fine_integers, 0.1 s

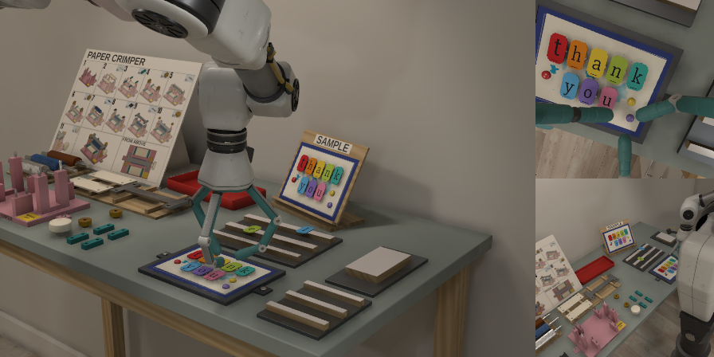R 258 -434 28, 1 4 -100, -29 -96 -5, 28, tips 0 -21 167, 17 10 167, -17 10 167. Base. Camera -605 -1069 510, 80 52 -29, 54 -84 0
25845,-43400,2819,-30626,4579,-116,2789,0,-2061,16732,1746,1013,16740,-1750,1016,16735,0,0,0

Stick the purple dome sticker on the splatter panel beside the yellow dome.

29664,-40507,5901,-30629,4574,-59,5578,0,-3661,18532,3146,1813,18541,-3150,1816,18535,-9,8,-1
